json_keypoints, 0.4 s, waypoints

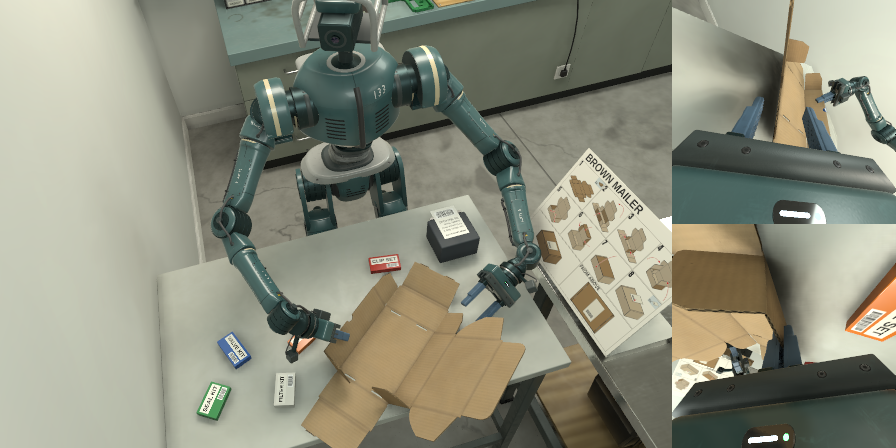R 549 -180 53, 0 64 -76, -68 -56 -48, 3. L 589 162 74, 39 -88 -27, -55 -46 69, 55. Base. Camera 1217 -277 1284, -64 11 -76, 25 96 -8
{"right": {"points": [549.1, -257.3, 144.7, 556.9, -173.6, 58.4, 541.6, -186.3, 47.6]}, "left": {"points": [542.2, 267.6, 106.1, 568.6, 144.7, 100.1, 610.3, 179.4, 47.7]}, "base": [0.0, 0.0, 0.000]}

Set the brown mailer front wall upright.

{"right": {"points": [549.2, -257.1, 144.7, 556.2, -174.2, 57.6, 542.3, -185.7, 47.9]}, "left": {"points": [569.1, 239.4, 86.0, 599.9, 120.7, 76.8, 627.5, 143.1, 36.8]}, "base": [0.1, -0.2, 0.000]}
